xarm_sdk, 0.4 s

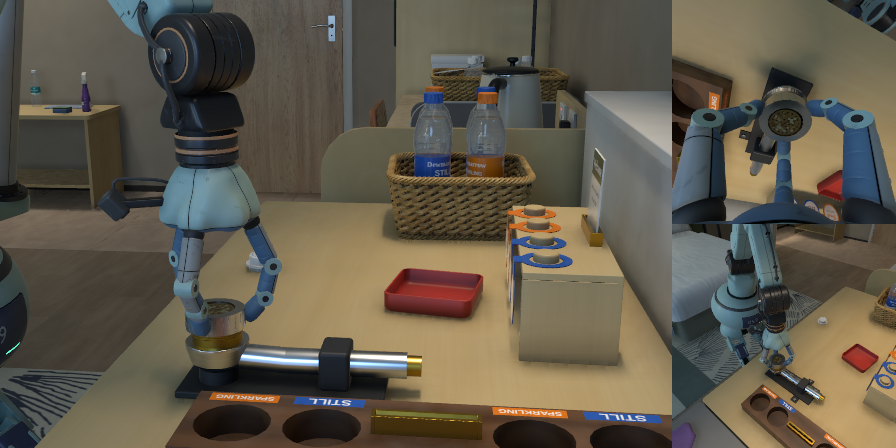R 464 -151 880, 1 0 -100, -7 100 0, 51, tips 0 -32 145, 29 20 146, -28 16 146. Base. Camera 857 -861 1179, -34 91 -25, 94 35 -1
arm.set_servo_cartesian([463.8, -150.6, 880.2, -179.8, 0.3, -175.9])
arm.set_gripper_position(303)
arm.move_thumb(0.0, -31.8, 145.4)
arm.move_index(29.2, 19.8, 145.8)
arm.move_middle(-28.4, 16.4, 145.5)
base.move(0.0, 0.0, 0.0)

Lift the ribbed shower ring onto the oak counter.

arm.set_servo_cartesian([462.8, -150.4, 882.2, -179.5, 0.1, -123.7])
arm.set_gripper_position(213)
arm.move_thumb(0.0, 7.2, 123.4)
arm.move_index(-16.3, -10.2, 110.3)
arm.move_middle(16.2, -9.7, 111.2)
base.move(-0.2, 0.0, 0.0)
